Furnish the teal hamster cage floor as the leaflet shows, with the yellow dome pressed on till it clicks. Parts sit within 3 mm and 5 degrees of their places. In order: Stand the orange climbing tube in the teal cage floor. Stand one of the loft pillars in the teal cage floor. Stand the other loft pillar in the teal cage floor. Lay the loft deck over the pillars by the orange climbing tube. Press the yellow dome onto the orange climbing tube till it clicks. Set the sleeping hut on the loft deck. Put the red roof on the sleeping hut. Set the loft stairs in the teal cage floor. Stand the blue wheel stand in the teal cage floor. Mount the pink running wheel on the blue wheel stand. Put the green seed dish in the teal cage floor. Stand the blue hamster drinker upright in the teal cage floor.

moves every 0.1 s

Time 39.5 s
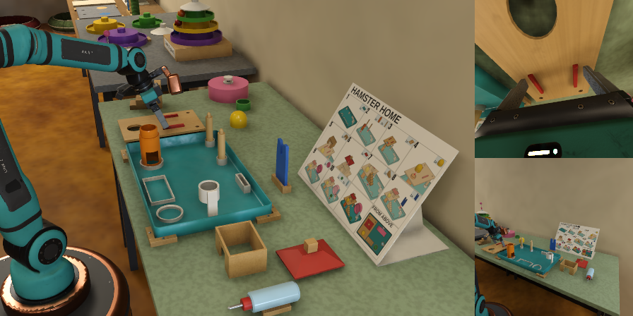C529 R434679633535593513466500594109

hold
R500501500
hold
R499499500500500500477
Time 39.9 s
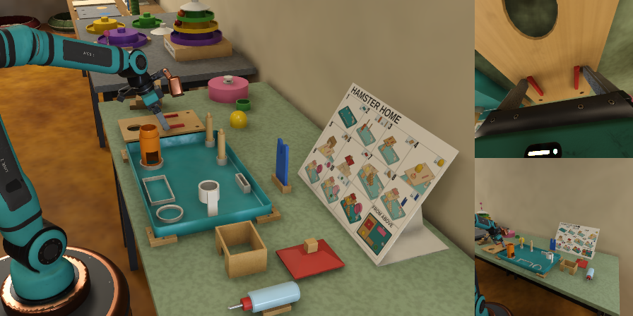C529 R435680633535593513466500594109

hold
R499499499
hold
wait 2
R500489499
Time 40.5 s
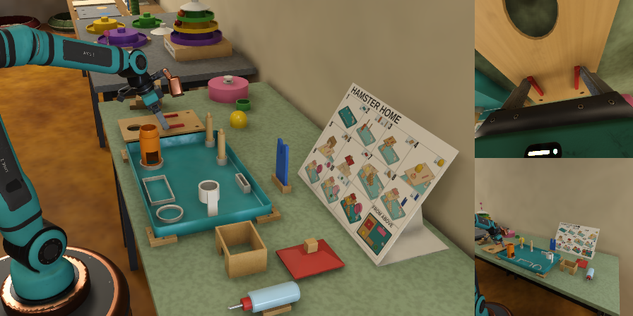C529 R435680633535593513466500594098

R500477498
R502460495
R503447489
R507441480
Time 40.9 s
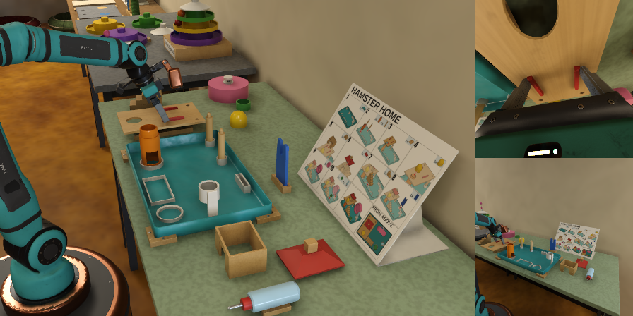C529 R435670632535593513466500594098

R511441471
R515448460
R518455452
R521464446
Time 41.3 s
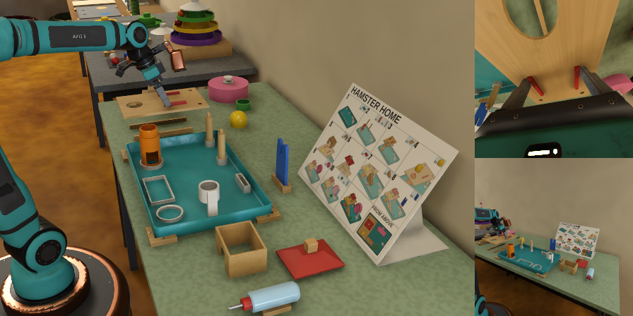C529 R440653621535593514465499594098

R522471442
R524478439
R524482437
R525487436
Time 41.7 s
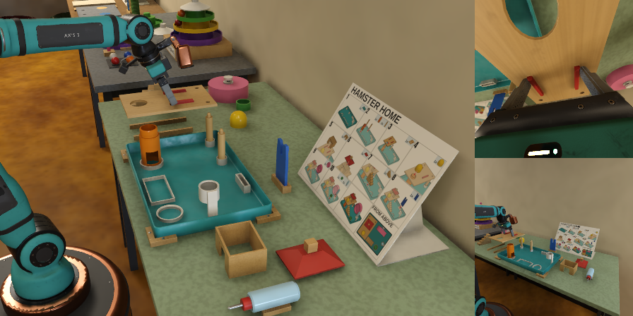C529 R448645603534593514465499594098

R524491436
R523499441
R520506448
R514514463
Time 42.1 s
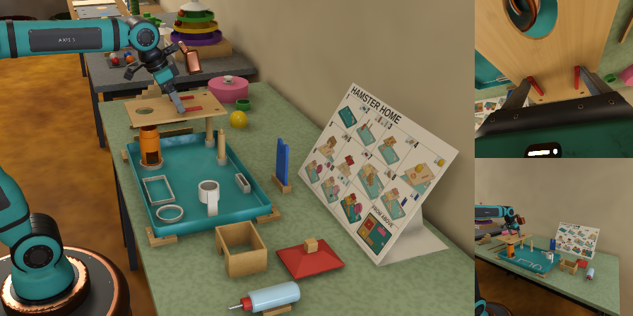C529 R456644584534593514465499594098

R507518479
R502516491
R500511497
hold
